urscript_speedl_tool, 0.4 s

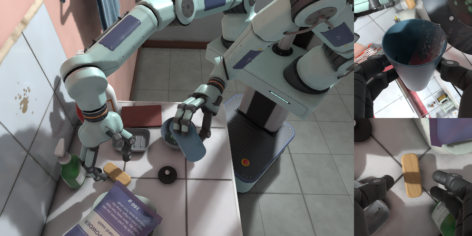R -170 642 319, 9 96 -27, -74 -11 -66, 64, tips 0 -44 176, 15 42 178, -15 42 178. L 48 596 394, -47 18 -86, 49 87 -9, 59, tips 0 46 176, 15 -36 178, -15 -35 178. Camera 1523, 2 79 61, 100 -3 0

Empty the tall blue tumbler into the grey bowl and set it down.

speedl(in_tool([0.000, 0.000, 0.000, 0.00, 0.00, 0.00]), a=5) # right
rq_move(147) # right
set_thumb([0.000, 0.000, 0.000]) # right
set_index([0.000, 0.000, 0.000]) # right
set_middle([0.000, 0.000, 0.000]) # right
speedl(in_tool([0.005, -0.008, -0.007, 0.05, -0.06, 0.09]), a=5) # left
rq_move(180) # left
set_thumb([0.000, 0.000, 0.000]) # left
set_index([0.000, 0.000, 0.000]) # left
set_middle([0.000, 0.000, 0.000]) # left
